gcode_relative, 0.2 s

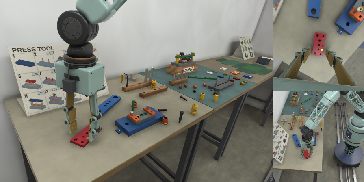R 817 218 893, 0 0 -100, -100 -1 0, 72. Base. Camera 491 623 1292, 31 -85 -42, -92 -38 10

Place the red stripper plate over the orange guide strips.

G91 G1 X0.4 Y0.1 Z-2.4 A0.0 B0.0 C0.0 S72.1
